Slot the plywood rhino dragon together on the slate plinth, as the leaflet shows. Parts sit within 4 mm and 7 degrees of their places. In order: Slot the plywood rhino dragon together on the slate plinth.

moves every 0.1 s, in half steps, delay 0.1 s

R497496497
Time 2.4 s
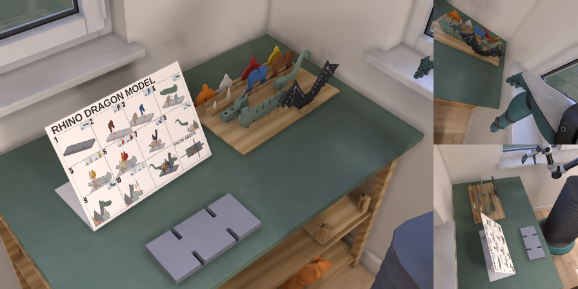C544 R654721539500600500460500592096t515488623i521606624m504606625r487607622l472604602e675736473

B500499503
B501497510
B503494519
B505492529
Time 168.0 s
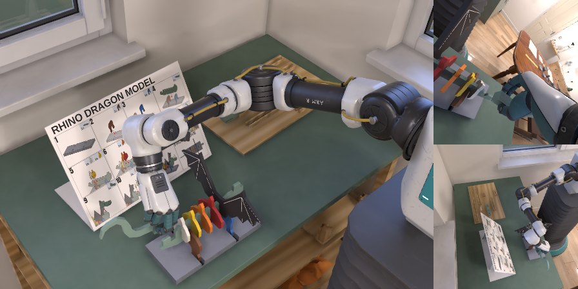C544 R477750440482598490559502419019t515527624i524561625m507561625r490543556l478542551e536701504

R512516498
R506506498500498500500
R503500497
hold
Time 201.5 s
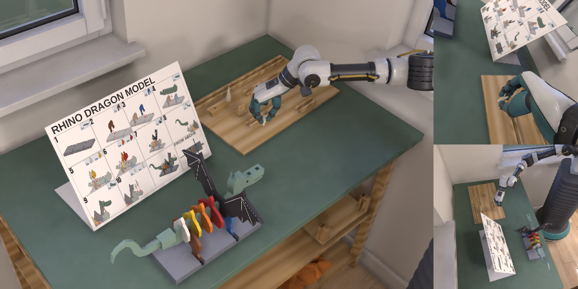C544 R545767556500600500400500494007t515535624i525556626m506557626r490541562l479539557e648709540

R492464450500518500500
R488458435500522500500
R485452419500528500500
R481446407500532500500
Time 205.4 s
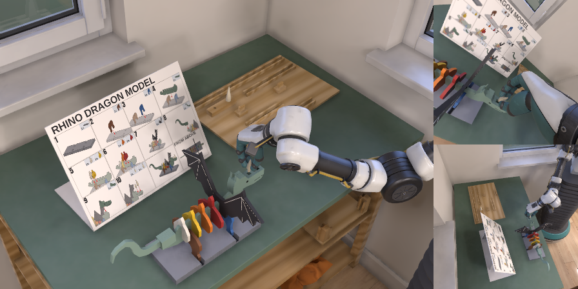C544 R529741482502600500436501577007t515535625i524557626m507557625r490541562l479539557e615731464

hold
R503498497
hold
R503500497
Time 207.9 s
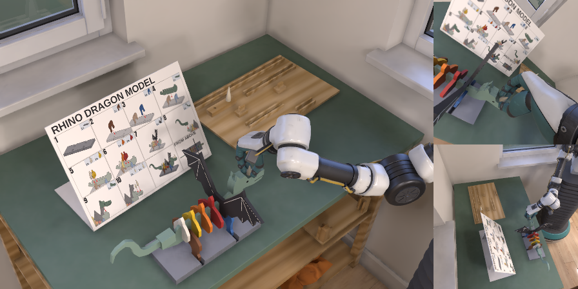C544 R529746482502600500436501577015t515531625i524561626m507561625r490541562l479539557e617733464

Rt500499500i500503500l500500502
Rr500500502
R502494499r500500502l500500502
R503488497
R503478497
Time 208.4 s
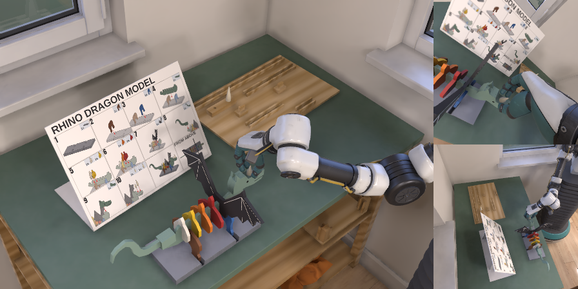C544 R529746482502600500436501577019t515530625i524564626m507564625r490541565l479539559e617733464

R503464497
R502454506500498500500t500497500i499503500m500503500
R501452533500496500500
R501462558500492500500
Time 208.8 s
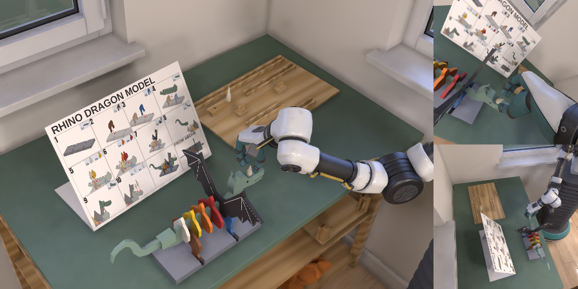C544 R529740482501600500435501576021t515529625i524565626m507565625r490541566l479539560e615731464

R501478577500490500500
R501494580500490500500
R502500568501492502500
R502502550501494502500
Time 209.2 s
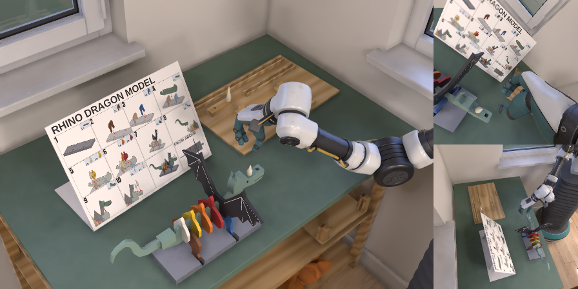C544 R529736496502600500431501572025t515527625i523567626m507567625r490541566l479539560e613729477

R501500530500496500500
R501500517500496500500
hold
hold
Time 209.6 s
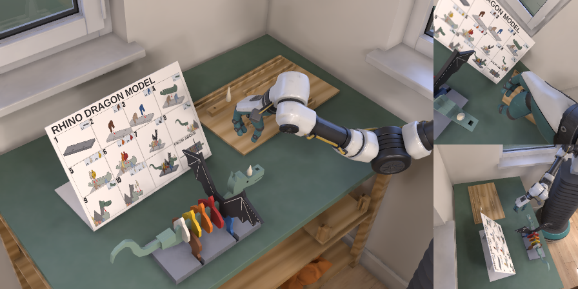C544 R529737504502600501428501569025t515527625i523567626m507567625r490541566l479539560e615729485

hold
B501500499
B506498495
R502496499 B515495487
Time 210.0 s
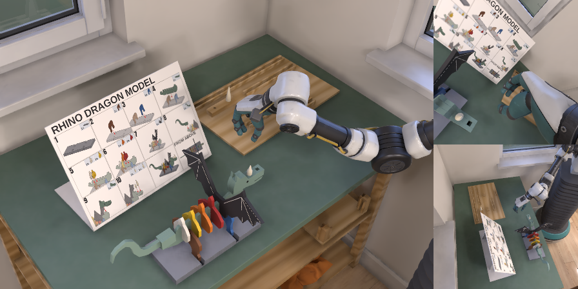C544 R529737505501600501428500569025t515527625i523567626m507567625r490541566l479539560e615729485

B524491479
B532488473
B538487469
B541485465
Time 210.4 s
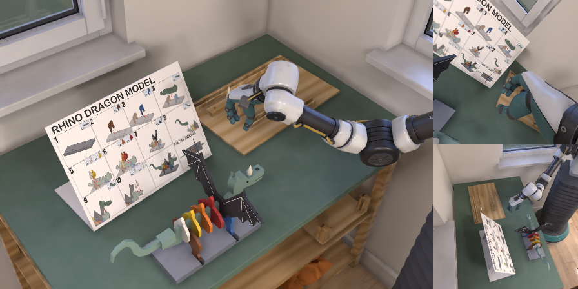C544 R521737520501600500434501575025t515527625i523567626m507567625r490541566l479539560e605729493

B543484463
B542485464
B539486467
B534487471
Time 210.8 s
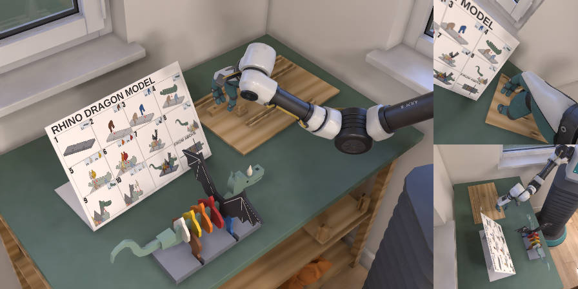C544 R513737540502600500442501582025t515527625i523567626m507567625r490541566l479539560e594729504

B528490476
B520493483
B511496491
hold
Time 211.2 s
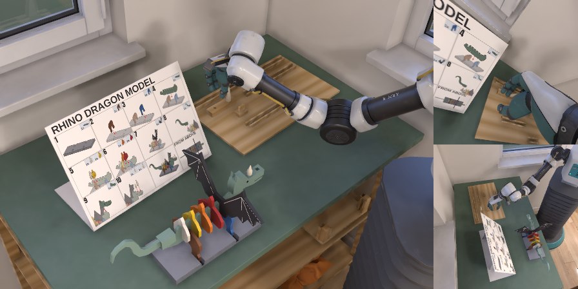C544 R509737551502600500447501585025t515527625i523567626m507567625r490541566l479539560e589730510

hold
hold
hold
hold
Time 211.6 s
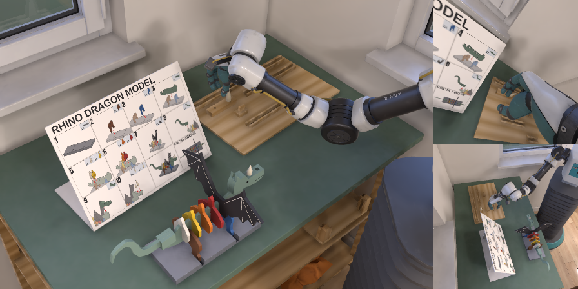C544 R510736550501600500447500585025t515527625i523567626m507567625r490541566l479539560e589729510

hold
hold
hold
hold
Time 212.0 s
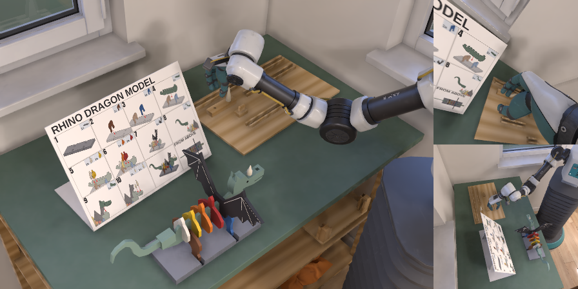C544 R510737550502600500447501585025t515527625i523567626m507567625r490541566l479539560e588729510

R504502505
R506510516500498500500
R512520537500494500500
R516528557500492500500
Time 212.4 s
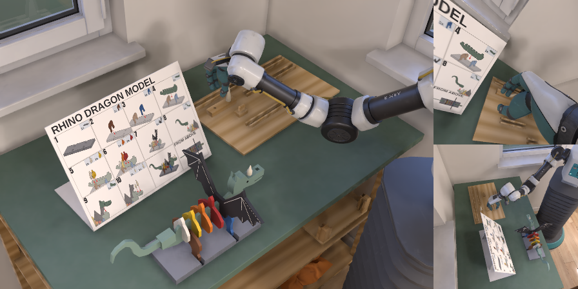C544 R510738553502600500446501584025t515527625i523567626m507567625r490541566l479539560e589730512

R521534576500490503500
R524538586500488503500
R528544594501488502500
R525544593501488502500
